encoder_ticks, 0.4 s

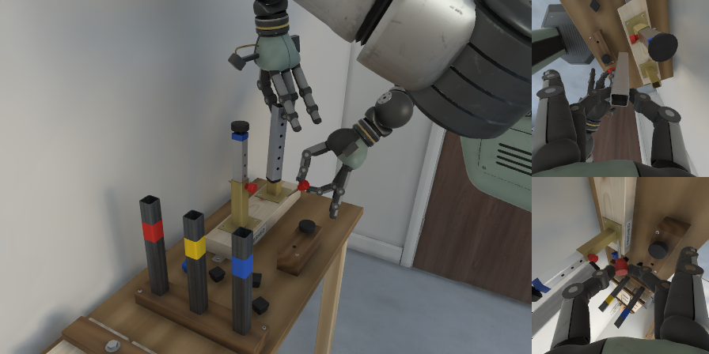R joints 92 36 -124 124 -11 -27 -63, 470 32 161, 36 63 -69, -67 -34 -66, 14, tips 0 -15 144, 23 88 141, 0 16 145, -23 88 141. L joints 120 29 -110 106 -69 26 -16, 506 91 326, -2 -14 -99, 100 -9 0, 18, tips 0 18 144, 23 -88 141, 0 -17 146, -23 -88 141. Torso joints 785. Base. Camera -89 600 587, 69 -56 -47, -62 -79 3
3091,2460,635,3453,1918,1738,1330,14,0,-15,144,23,88,141,0,16,145,-23,88,141,3417,2380,791,3258,1262,2347,1862,18,0,18,144,23,-88,141,0,-17,146,-23,-88,141,785,0,0,2048

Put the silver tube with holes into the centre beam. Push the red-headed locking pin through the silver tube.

3022,2537,636,3454,2039,1720,1007,0,0,18,122,23,89,140,0,-32,110,-23,89,140,3389,2225,794,3010,1245,2375,1975,3,0,-16,123,23,-89,140,0,33,109,-23,-89,140,786,0,0,2048
